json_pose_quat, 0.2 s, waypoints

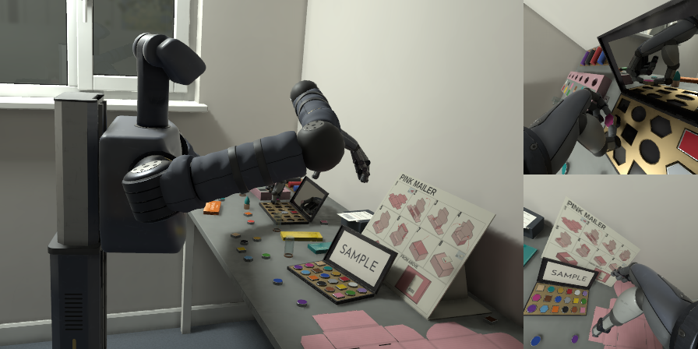R 508 36 318, 0 0 -100, 100 0 0, 96, tips 15 -12 123, 21 106 124, 4 106 125, -13 107 122, -28 104 102. L 477 779 18, -13 9 -99, -38 -92 -4, 11, tips 17 -28 106, 18 -64 108, 6 -43 70, -10 -41 63, -22 -40 57. Base. Camera 124 -1328 659, 13 96 -24, 99 -12 6
{"right": {"position": [0.508, 0.036, 0.318], "rotation": [0.000, -0.707, -0.707, 0.000], "gripper": 0.096, "thumb": [0.015, -0.012, 0.123], "index": [0.021, 0.106, 0.124], "middle": [0.004, 0.106, 0.125], "ring": [-0.013, 0.107, 0.122], "little": [-0.028, 0.104, 0.102]}, "left": {"position": [0.477, 0.779, 0.018], "rotation": [0.033, -0.978, 0.191, 0.074], "gripper": 0.011, "thumb": [0.017, -0.028, 0.106], "index": [0.018, -0.064, 0.108], "middle": [0.006, -0.043, 0.070], "ring": [-0.010, -0.041, 0.063], "little": [-0.022, -0.040, 0.057]}, "base": [0.000, 0.000, 0.000]}

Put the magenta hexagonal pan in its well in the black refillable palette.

{"left": {"position": [0.477, 0.779, 0.012], "rotation": [0.033, -0.978, 0.192, 0.074], "gripper": 0.009, "index": [0.018, -0.062, 0.107], "middle": [0.006, -0.043, 0.071], "ring": [-0.010, -0.040, 0.064], "little": [-0.021, -0.039, 0.058]}}
